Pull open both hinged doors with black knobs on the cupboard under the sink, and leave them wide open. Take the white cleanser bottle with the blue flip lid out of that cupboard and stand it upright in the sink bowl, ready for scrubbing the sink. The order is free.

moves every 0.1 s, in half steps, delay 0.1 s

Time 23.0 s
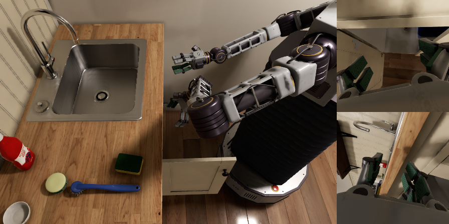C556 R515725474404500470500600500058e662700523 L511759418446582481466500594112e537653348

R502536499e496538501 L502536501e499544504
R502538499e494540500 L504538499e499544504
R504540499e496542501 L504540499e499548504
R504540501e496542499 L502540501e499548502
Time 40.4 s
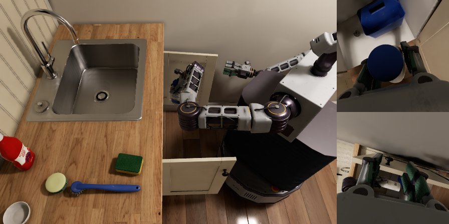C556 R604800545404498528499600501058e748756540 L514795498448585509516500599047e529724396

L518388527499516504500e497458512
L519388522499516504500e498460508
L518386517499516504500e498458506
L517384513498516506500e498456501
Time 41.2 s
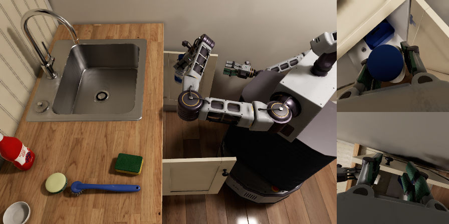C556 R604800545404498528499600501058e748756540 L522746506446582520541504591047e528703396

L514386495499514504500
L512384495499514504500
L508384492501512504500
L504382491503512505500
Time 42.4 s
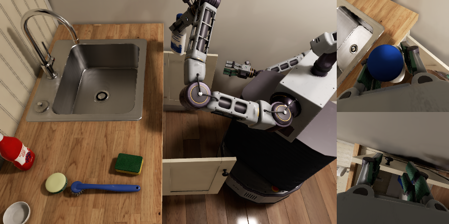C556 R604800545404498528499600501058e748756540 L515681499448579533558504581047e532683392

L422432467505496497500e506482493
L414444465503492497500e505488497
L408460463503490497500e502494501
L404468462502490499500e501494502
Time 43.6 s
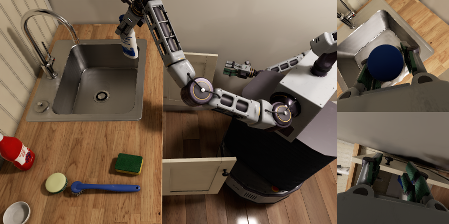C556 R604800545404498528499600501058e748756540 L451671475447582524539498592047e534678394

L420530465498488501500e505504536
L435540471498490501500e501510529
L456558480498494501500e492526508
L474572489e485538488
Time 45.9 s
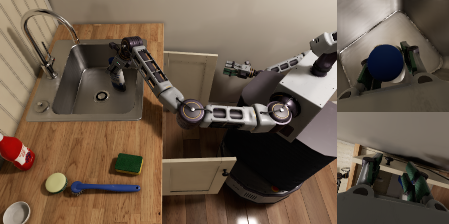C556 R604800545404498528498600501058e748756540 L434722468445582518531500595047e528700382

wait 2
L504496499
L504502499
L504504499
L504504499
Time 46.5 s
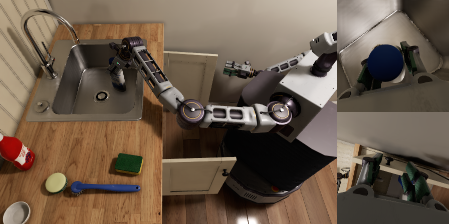C556 R604800545404498528498600501058e748756540 L434724468445581518531500595047e528701382

L504504499
L504506499
L504492499
hold
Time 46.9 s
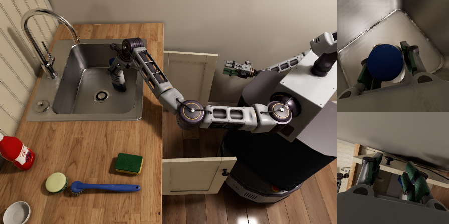C556 R604800545404498528498600501058e748756540 L434724468444581518531500595047e528701381

hold
hold
hold
hold
L502496501500500500540
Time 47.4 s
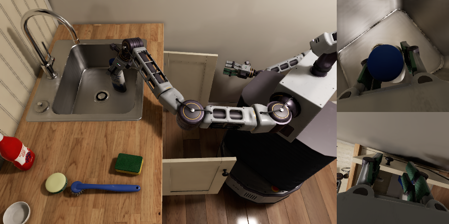C556 R604800545404498528498600501058e748756540 L434724468445582518531500595047e528701381

L502496501500500500540
L502496501500500500540
L502498499500500500540
L502498499500500500538
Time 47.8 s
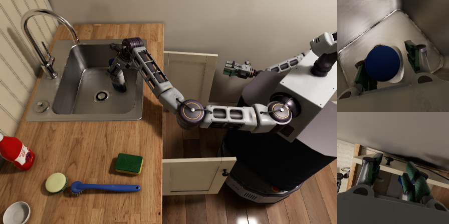C556 R604800545404498528498600501058e748756540 L434724468445582518531500595074e528701382

hold
hold
hold
L505494497
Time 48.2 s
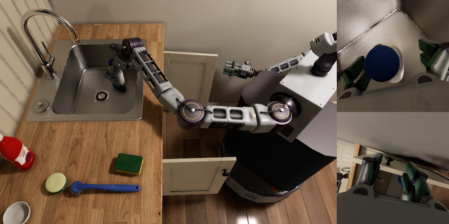C556 R604800545404498528498600501058e748756540 L434724468445582518531500595112e528701382

L509486496
L516474494
L525458492
L532440490
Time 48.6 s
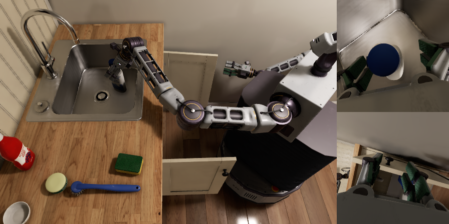C556 R604800545404498528498600501058e748756540 L436722468445582518531500595112e528700381

L536422491
L534412488
L530402489
L527398493e508454517
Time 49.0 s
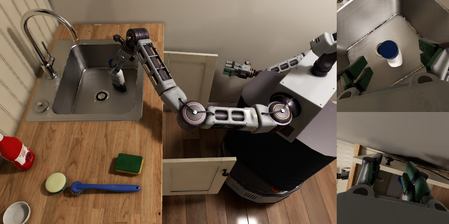C556 R604800545404498528498600501058e748756540 L442707465445581518531500595112e529696378

L524394494e508452525
L522396494e509456529
L520408493
L518426494
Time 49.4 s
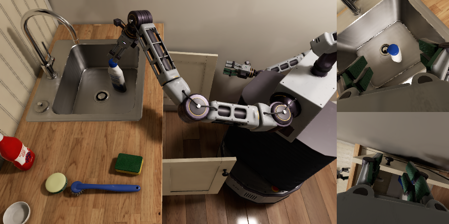C556 R604800545404498528498600501058e748756540 L447686464445582518532500595112e530687381

L514446495
L509468498
hold
hold
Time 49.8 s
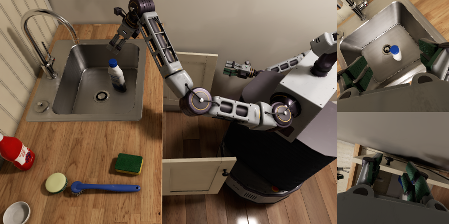C556 R604800545404498528498600501058e748756540 L450675463445582518532500595112e532682384

hold
hold
L502496499
hold
L501498498
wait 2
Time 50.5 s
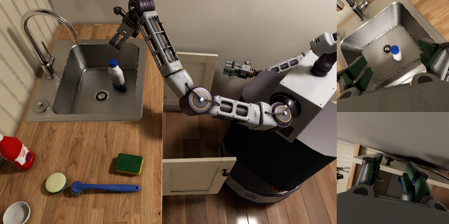C556 R604800545404498528498600501058e748756540 L450674463445582518532500595112e532682385

hold
hold
hold
hold
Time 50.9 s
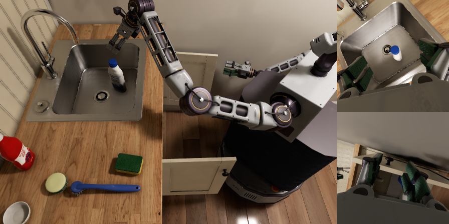C556 R604800545404498528498600501058e748756540 L450675463445582518532500595112e532682385

hold
hold
hold
hold
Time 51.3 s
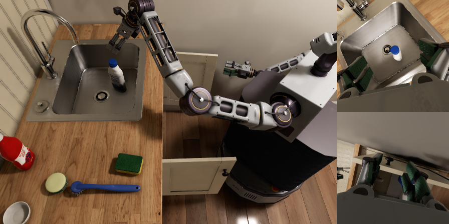C556 R604800545404498528498600501058e748756540 L450675463445582518532500595112e532682385

done
